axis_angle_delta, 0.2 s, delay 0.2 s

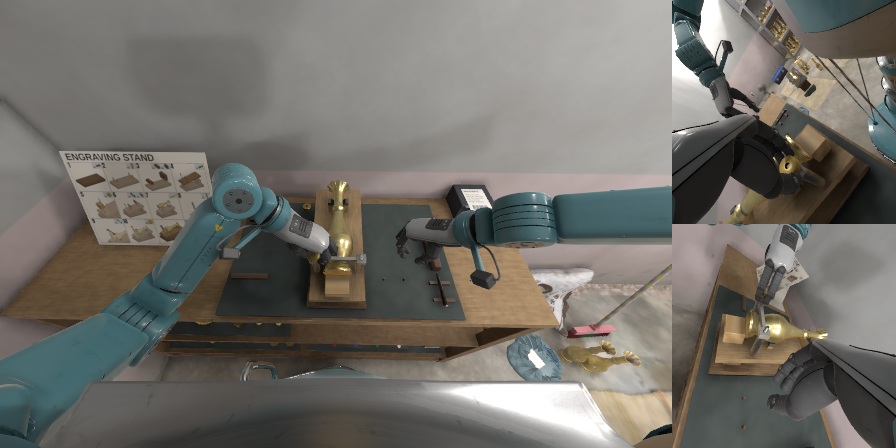R 365 -172 202, 0 0 -100, 65 76 0, 16, tips 16 31 124, 24 62 125, 7 62 125. L 362 51 209, 18 1 -98, 17 99 4, 23, tips 16 -27 124, 24 -65 125, 6 -66 125. Base. Head 0 52. Camera 112 0 644, 61 0 -79, 0 -100 0

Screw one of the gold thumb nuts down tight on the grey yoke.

right position: 0.0 0.0 0.0; gripper: 1.6; thumb: 0.0 -0.1 0.0; index: 0.0 0.0 0.0; middle: 0.0 0.0 0.0
left position: 0.0 0.0 0.1; rotation: 0.17 0.01 -0.99 52.0; gripper: 0.8; thumb: 0.0 -1.9 -0.5; index: -0.1 0.8 -0.2; middle: 0.0 0.8 -0.3
base: 0.0 0.0 0.0
